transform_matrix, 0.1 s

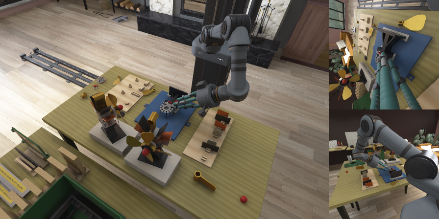R 564 56 78, 6 -79 -62, -85 29 -44, 28. Base. Camera 1176 342 745, -59 -35 -73, -52 85 1
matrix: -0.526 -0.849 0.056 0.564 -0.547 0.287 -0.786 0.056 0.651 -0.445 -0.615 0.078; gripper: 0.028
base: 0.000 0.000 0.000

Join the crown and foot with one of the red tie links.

matrix: -0.526 -0.849 0.055 0.563 -0.546 0.287 -0.787 0.054 0.652 -0.444 -0.615 0.078; gripper: 0.017
